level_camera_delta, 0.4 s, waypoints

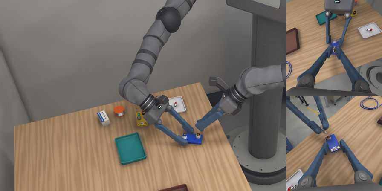R -5 1256 1151, 68 64 -36, -47 0 -88, 41. L 52 1208 1151, -71 71 -3, 26 29 92, 9. Camera 1277, -8 67 74, 99 12 0

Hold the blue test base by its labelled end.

R500500500500500500489 L500518498533461496498
